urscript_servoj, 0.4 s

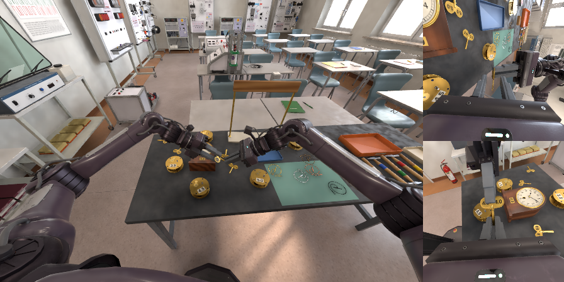R joints 70 29 -70 80 -65 22 -136, 524 42 160, -13 77 -62, 99 13 -6, 6. L joints 49 51 -45 97 -65 21 -48, 517 92 179, 7 -85 -53, 4 -53 85, 30. Torso joints 712. Base. Camera 137 20 628, 71 17 -68, 23 -97 0
servoj([1.2217, 0.5140, -1.2181, 1.3990, -1.1297, 0.3841, -2.3728]) # right
rq_move(240) # right
servoj([0.8576, 0.8974, -0.7935, 1.6871, -1.1271, 0.3728, -0.8299]) # left
rq_move(186) # left
set_torso([0.712])
set_base([0.000, 0.000, 0.0000])

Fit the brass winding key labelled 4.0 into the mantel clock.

rq_move(254) # right
servoj([0.8564, 0.8952, -0.7937, 1.6827, -1.1252, 0.3758, -0.8321]) # left
rq_move(253) # left
